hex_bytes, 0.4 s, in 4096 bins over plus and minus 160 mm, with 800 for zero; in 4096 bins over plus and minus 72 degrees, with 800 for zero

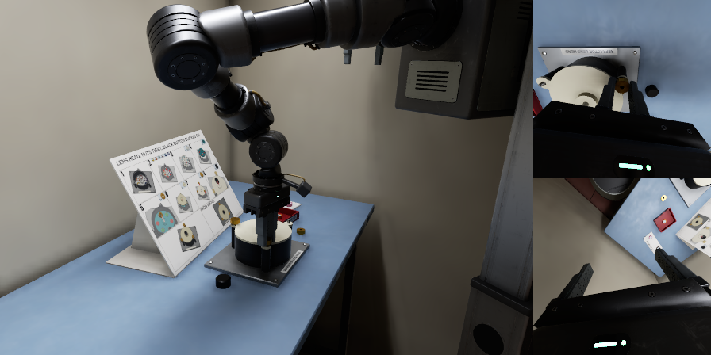R 290 -9 1198, 0 100 0, -88 0 -48, 110. L 9 386 791, 0 100 0, -62 0 -78, 23. Base. Camera 479, 1 29 96, 100 -2 0

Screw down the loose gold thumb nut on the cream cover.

8008008008008008000008008008008027FDAB5FF8800800800
